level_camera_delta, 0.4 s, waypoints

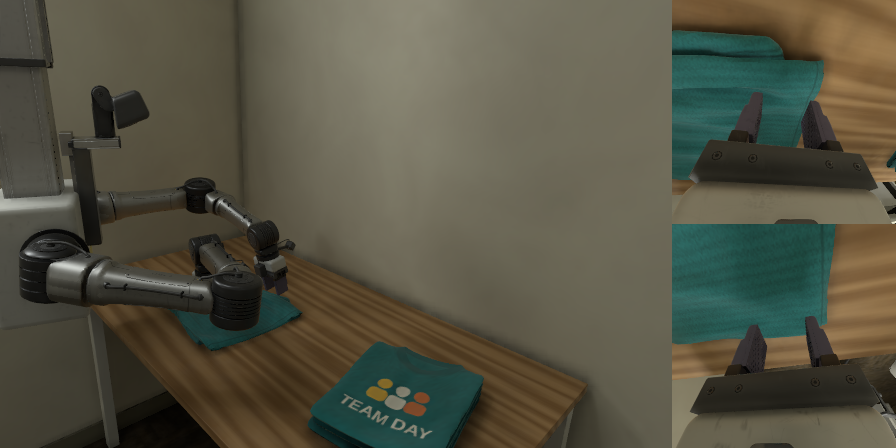R -324 596 1132, 5 100 2, 69 -2 -72, 50. L -168 597 1277, 20 98 6, 68 -9 -72, 50. Base. Camera 690, 1 29 96, 100 -3 0

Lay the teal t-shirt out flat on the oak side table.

R547521444499501505500 L557521449500501509500 B500500500
